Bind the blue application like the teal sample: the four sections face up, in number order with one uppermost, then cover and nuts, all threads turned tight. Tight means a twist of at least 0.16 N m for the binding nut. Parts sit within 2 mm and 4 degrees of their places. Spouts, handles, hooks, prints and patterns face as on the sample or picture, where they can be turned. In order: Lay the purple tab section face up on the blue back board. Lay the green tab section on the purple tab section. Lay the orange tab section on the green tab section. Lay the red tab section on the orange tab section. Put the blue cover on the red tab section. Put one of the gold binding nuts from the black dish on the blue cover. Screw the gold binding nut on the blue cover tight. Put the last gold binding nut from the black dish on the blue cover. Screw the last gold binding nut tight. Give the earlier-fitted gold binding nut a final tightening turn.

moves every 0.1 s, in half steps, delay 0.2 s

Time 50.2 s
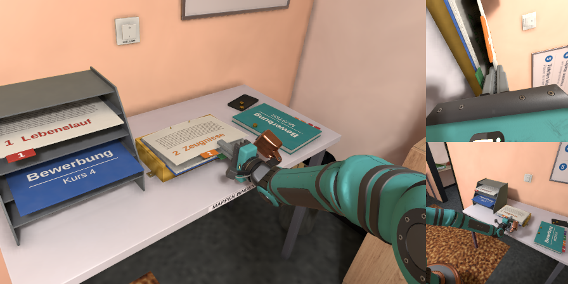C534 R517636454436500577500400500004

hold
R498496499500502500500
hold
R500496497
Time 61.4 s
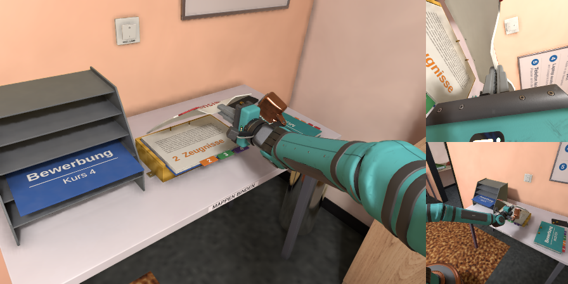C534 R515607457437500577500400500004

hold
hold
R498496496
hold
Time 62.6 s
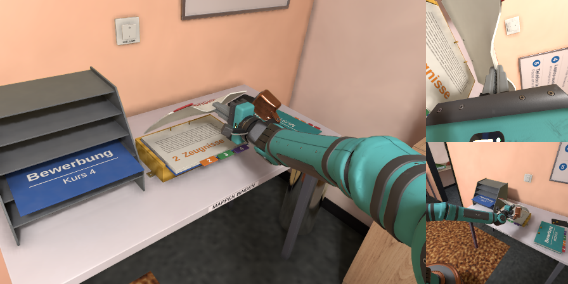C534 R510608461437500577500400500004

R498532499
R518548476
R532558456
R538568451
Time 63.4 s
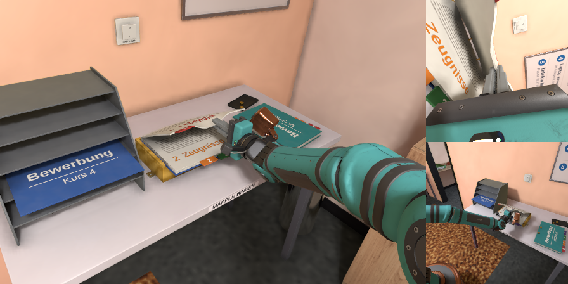C534 R513622458436499577501400500004

R511554483
R507542488
R504530493
R502518494
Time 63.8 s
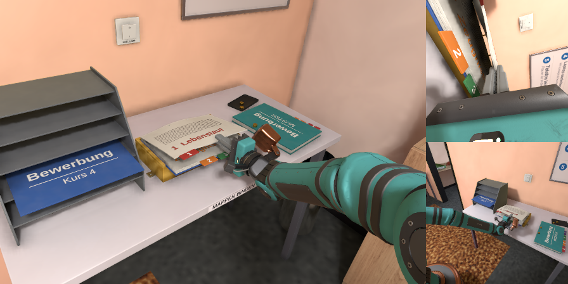C534 R515632455436499577501400500004

hold
hold
hold
hold
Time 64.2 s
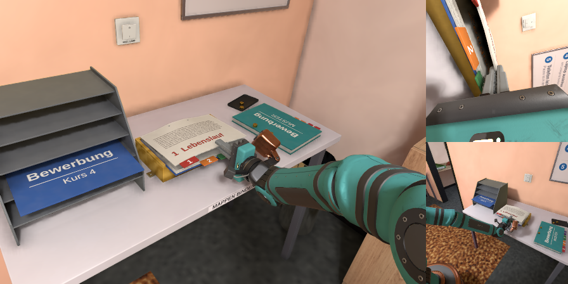C534 R516636454436499577501400500004

R501496498
R503496500
hold
R506498500
hold
R505496497
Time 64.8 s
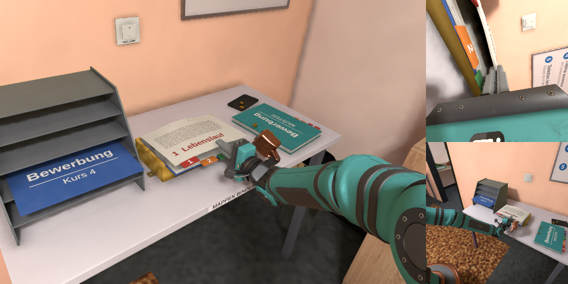C534 R516636454436499577501400500004

R504496495
R502496494
R502496494
R503496497
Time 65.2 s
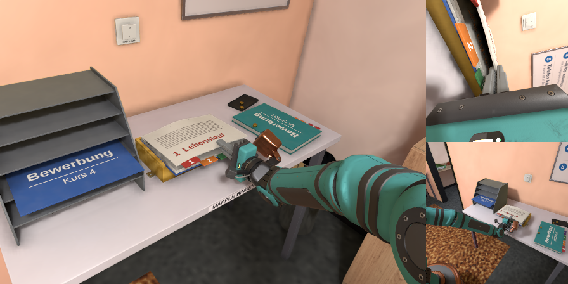C534 R517636454436499577501400500004

hold
R501496498
R500496500
hold
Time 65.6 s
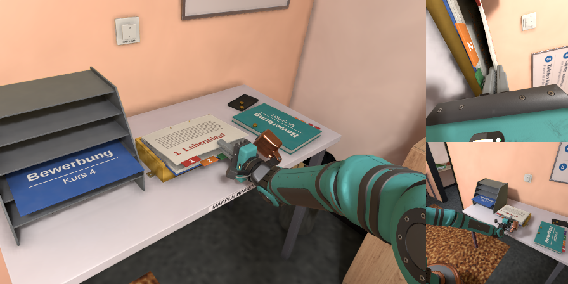C534 R517636454436499577501400500004

hold
hold
hold
R500498497500502500512
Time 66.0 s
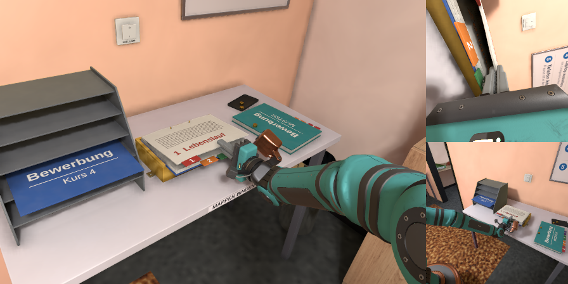C534 R517636454436499577501400500004

hold
hold
R500496497
R504496493
R509496486
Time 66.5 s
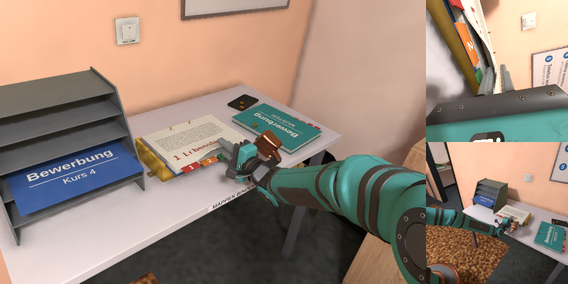C534 R517636454436500577501400500016

R520496473
R532496459
R543496442
R552496426
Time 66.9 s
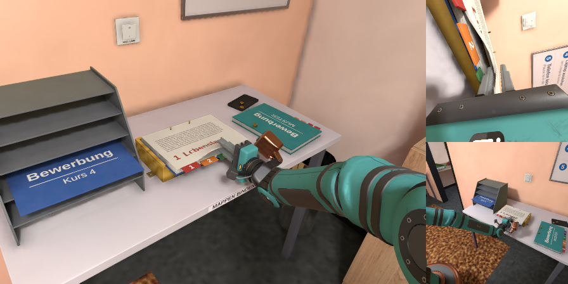C534 R518636453436500577501400500016

R544494417501500498511
R523492410
R483488408
R442484406
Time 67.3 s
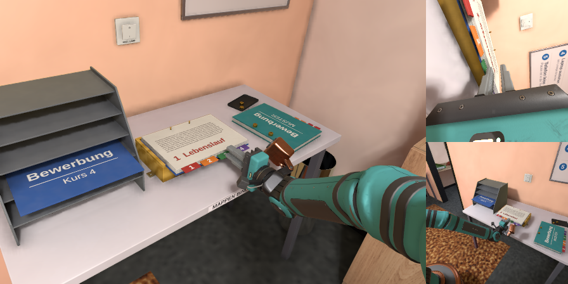C534 R526636442437499577500400500027

R409482405
R390480403
R382478401
R378478399
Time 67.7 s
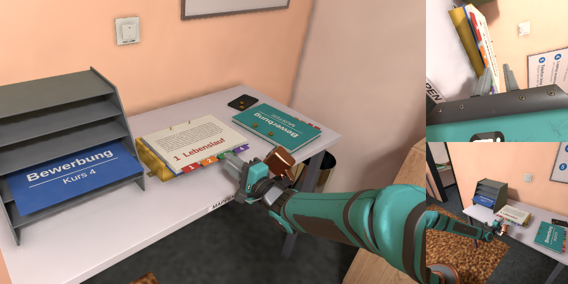C534 R520634430437499577500400499027

R378478399500500500500
R377478398
R375478400
R376476398498500499500
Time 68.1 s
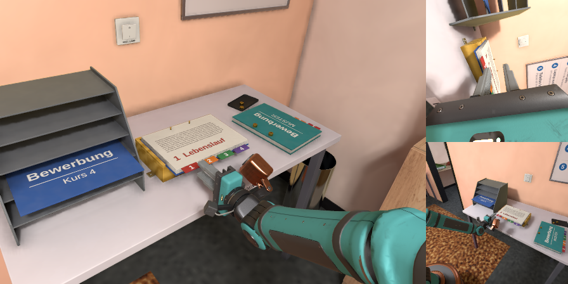C534 R502631415437499578500400499027

R378478400
R378476400500500500500
R377478400
R377478400500500500500
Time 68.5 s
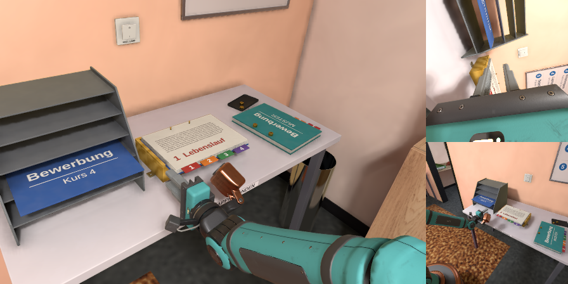C534 R483628401438500578500400500027

R382478404
R392480410
R410484427
R433488445
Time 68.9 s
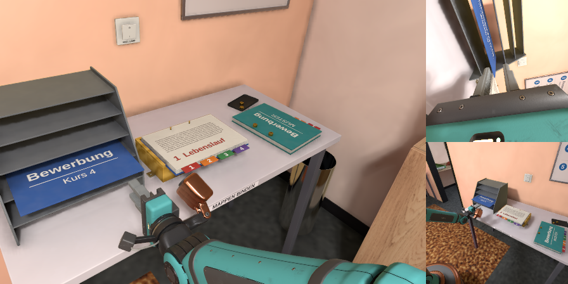C534 R464625386438500579500400500027

R459492465
R479494481
hold
hold
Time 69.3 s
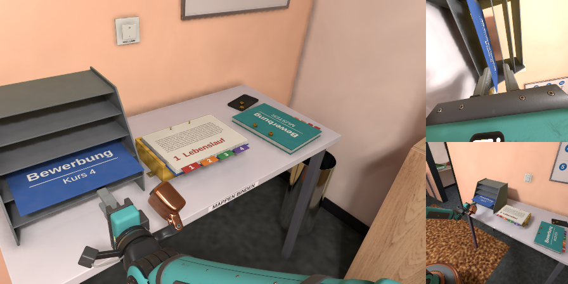C534 R451623376438500579500400500027

hold
R501498498
hold
hold
R503500500
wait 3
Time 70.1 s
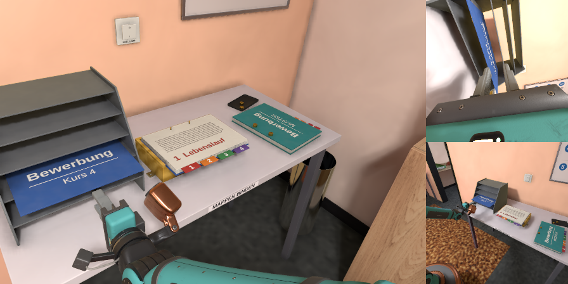C534 R451623375438500578500400500027

hold
R496504505
R493514512
R483528525
R474540536
R467540545
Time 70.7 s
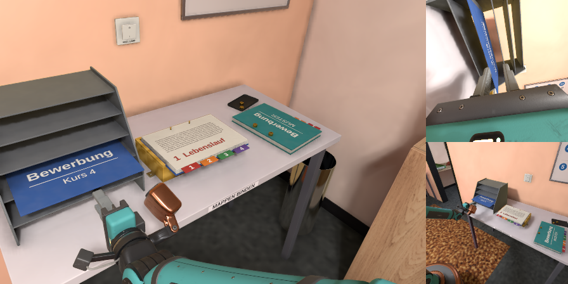C534 R451624376438500578500400500027

R463532550
R462518551
R460506550
R463500547
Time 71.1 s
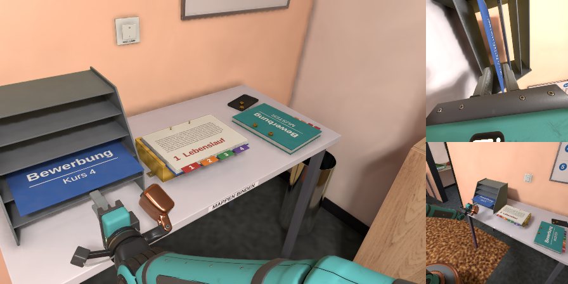C534 R446630382438500578500400500027

R466496542
R475496531
R485496519
R493496509
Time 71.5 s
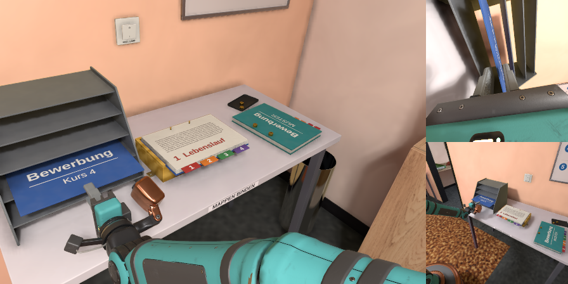C534 R440631390438500578500400500027

hold
hold
R501498498500500500474
R501498498
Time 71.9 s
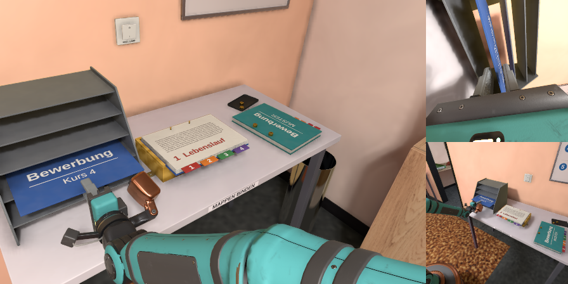C534 R438631392438500578500400500027

hold
hold
hold
hold
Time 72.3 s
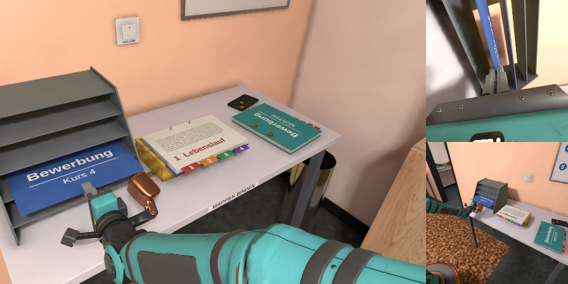C534 R438631392438500578500400500003

R506494492
R514490483
R527484466
R540478450
R555476431
R568478414502500501500
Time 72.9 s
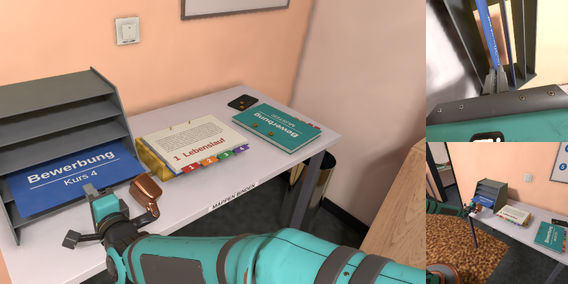C534 R440630390438501578499400500003

R582480399
R590482390
R594484388
R592486394
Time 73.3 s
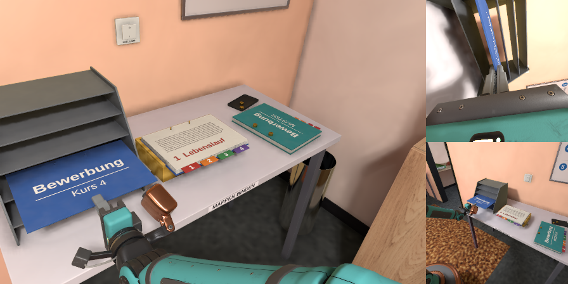C534 R450627377438500578500400500003

R585490415
R579492442
R576492484
R582492522
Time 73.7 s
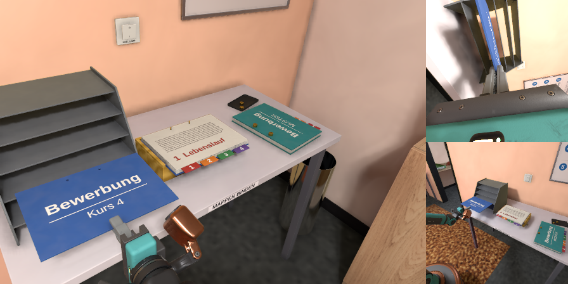C534 R464626362438500578500400500003

R593492556
R606492579
R613490593
R616490598
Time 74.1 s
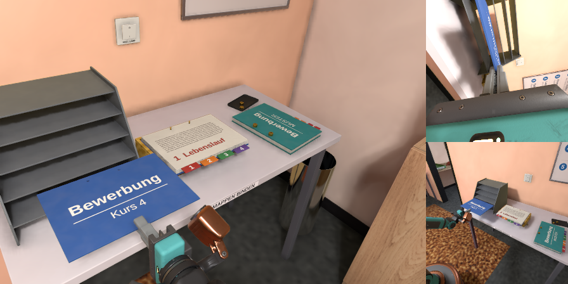C534 R478625366437500578500400500003

R617490600
R619490601
R619492601502500501500
R619490601
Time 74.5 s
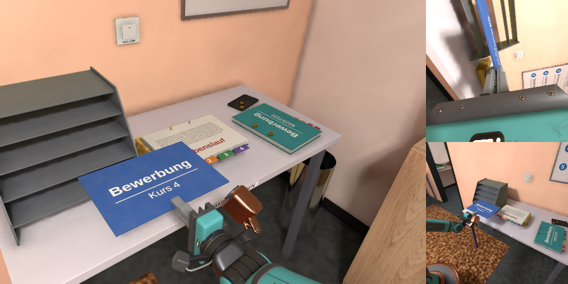C534 R493624379437500578500400500003

R619490601
R619490601
R616490605
R608492609500500500500
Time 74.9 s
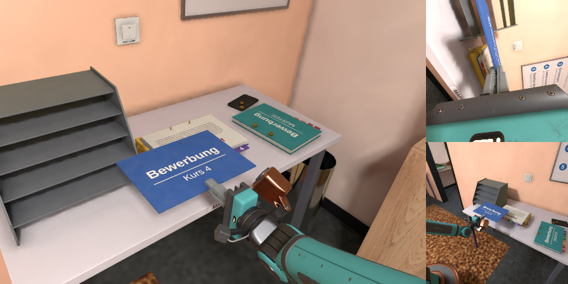C534 R511623395436500577500400500003

R586490617
R558492625498500499500
R520494633497502497500
R484494635495502496500
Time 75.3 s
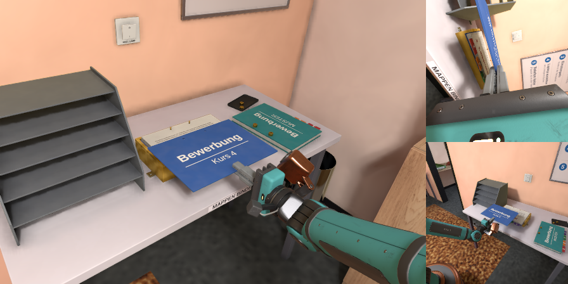C534 R528622414436501577499400501003

R451496631495502496500
R429496620494500495500
R421498606495500496500
R425496588495500496500
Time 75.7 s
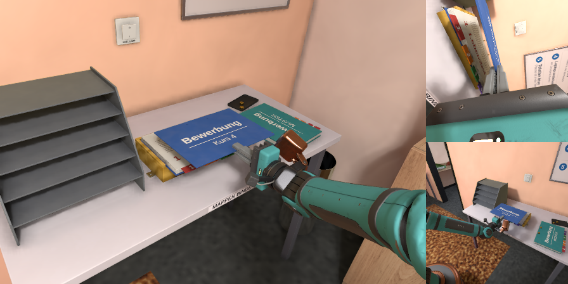C534 R525622433437505577497400504003

R441496565
R459494544498500499500
R477494522
R488494508
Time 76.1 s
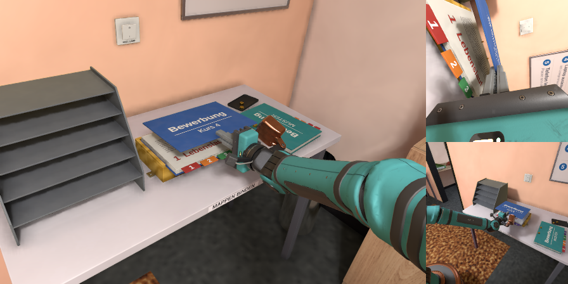C534 R514622447437508577495400507003

hold
hold
hold
hold
hold
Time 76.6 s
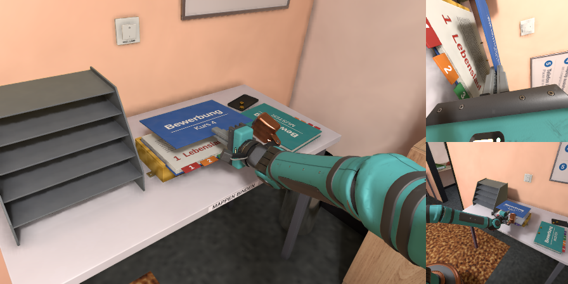C534 R512622449437509577494400507003

hold
hold
R500494497
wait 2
R500504497
R500516497
R500536497
R498550499
R498552499
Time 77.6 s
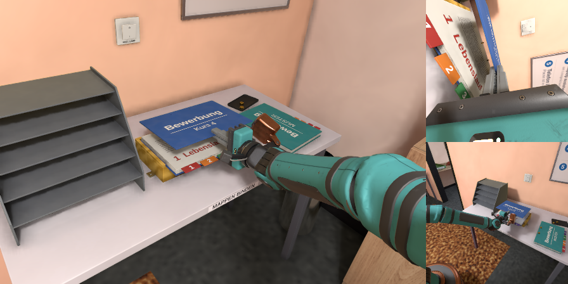C534 R512623449437509577494400507003

R498542499
R500524497502500501500
R500510497
hold
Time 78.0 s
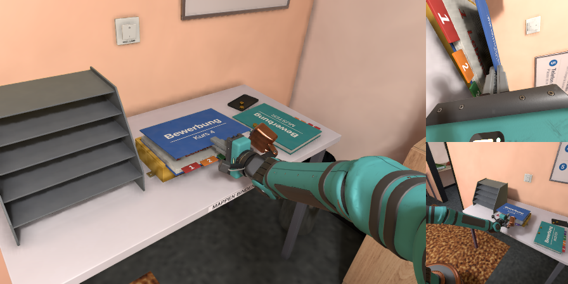C534 R512631449437509577495400507003

hold
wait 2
R500498497
R501502498
R500504500
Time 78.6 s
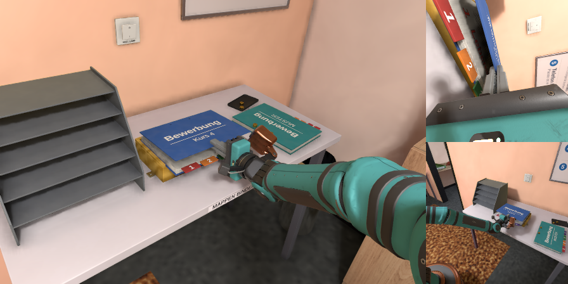C534 R512632449437509577495400507003

R500506500
R500506497
R500506497
R500504497
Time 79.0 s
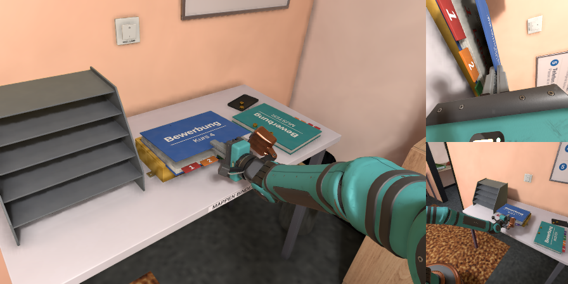C534 R512634449437509577495400507003

R500504497
R500502497
hold
hold
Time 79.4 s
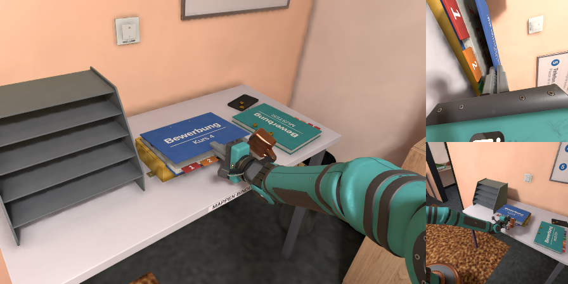C534 R512635449437509577495400507003

hold
R500496497500500500510
hold
hold
hold
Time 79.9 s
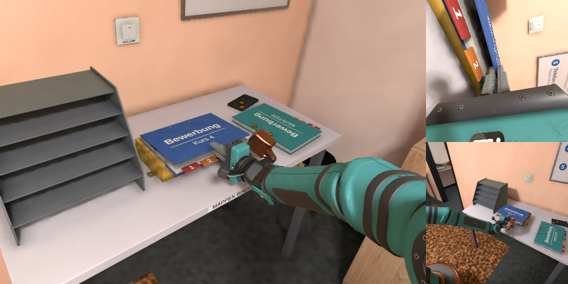C534 R512635449437509577495400507013

R501496496
R506496490
R514496480
R525496466
R536496454500500500513
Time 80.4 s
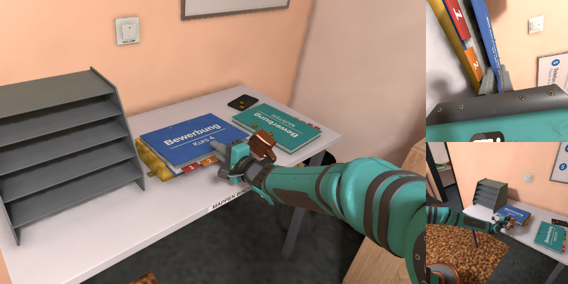C534 R512635449437509577495400507013

R541486448
R541470448
R532442459
R522416474
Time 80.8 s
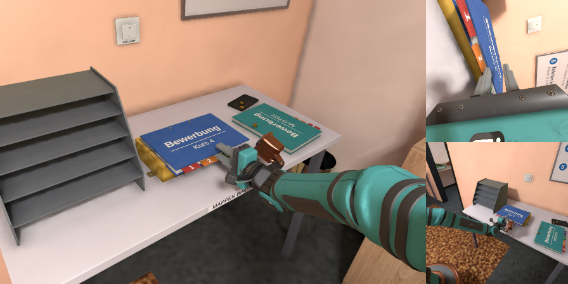C534 R517635442437509577495400507026

R510398485
R504394493
R501410496
R500432497
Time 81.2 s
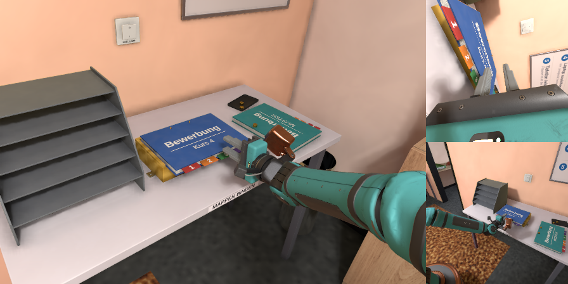C534 R520623438437509577495400507026

R500460497
R500478497
R500490497
hold
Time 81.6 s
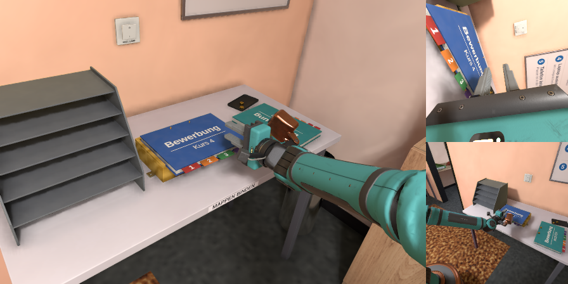C534 R520613438437509577495400507026

hold
hold
B502498500
B509493500
B518484500
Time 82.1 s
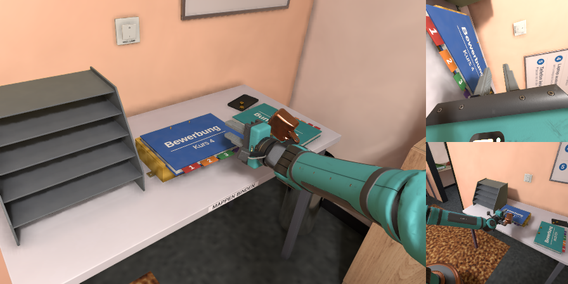C534 R520613438437509577495400507026

B528475501
B537468501
B544462501
B549458501
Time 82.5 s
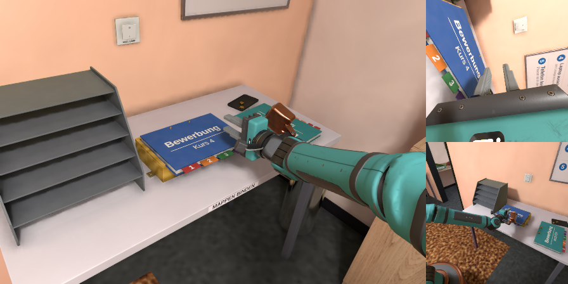C534 R519613449437509577495400507026

B552455502
B553454502
B552455501
B548458501
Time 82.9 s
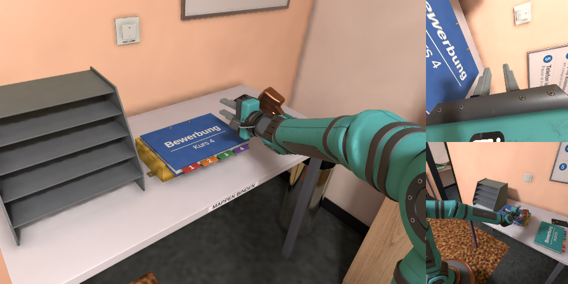C534 R517613475436509577495400507026

B543463501
B536468501
B529475500
B519484500
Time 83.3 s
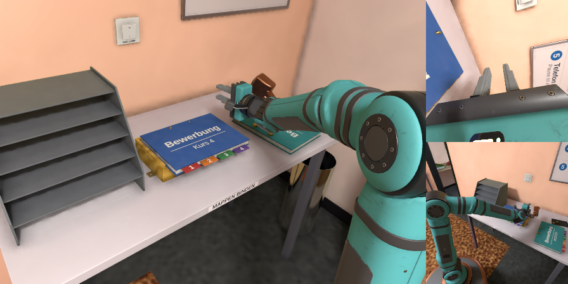C534 R514613499436509576495400507026

B509493500
hold
hold
hold
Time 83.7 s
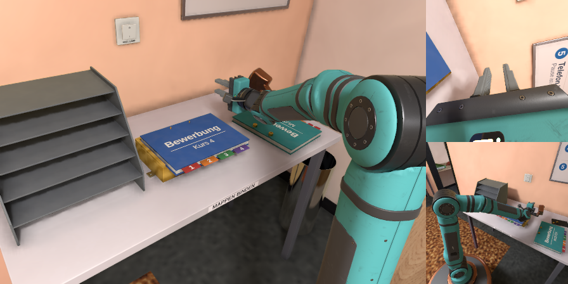C534 R514613508436509576495400507026

hold
hold
hold
E498500
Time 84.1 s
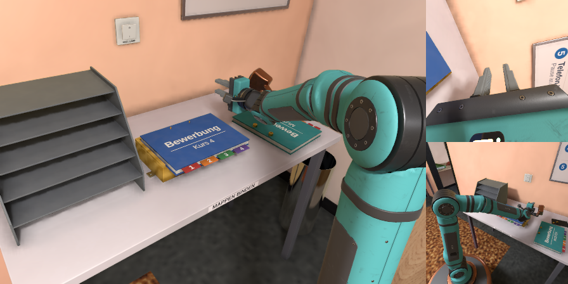C534 R514613508436509576495400507026

E483506
E454518
E422531
E402540
E402539
E425530
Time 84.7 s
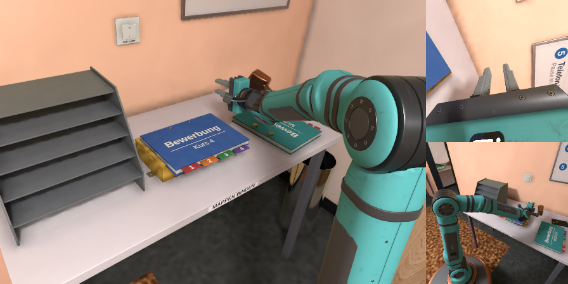C534 R514613508436509576495400507026

hold
hold
hold
hold
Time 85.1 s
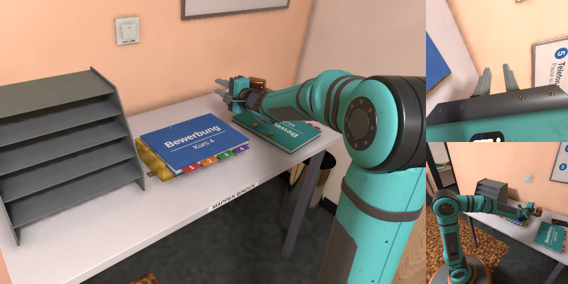C534 R514613508436509576495400507026

hold
hold
R501498498500500500503
R505500504501504496500
R509506512499512492500
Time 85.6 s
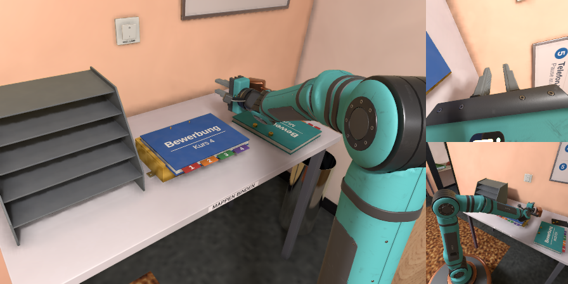C534 R514613508436509576495400507026

R519516528496524479500
R527524544493534469500
R537534558486542458500
R545540566480546453500
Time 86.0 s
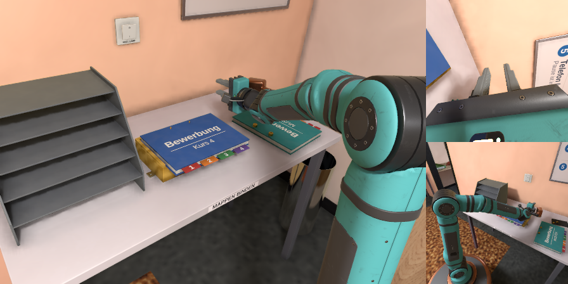C534 R515614510442513580490401508029

R549546568472546449500
R550548570466544448500
R549546563462538451500
R542542556460530455500
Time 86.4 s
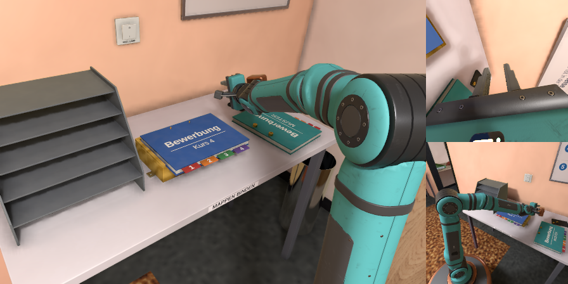C534 R522621521467532589470407523029

R540540553456526461500
R541542555449520463500
R544546558442518465500
R544550559435514468500
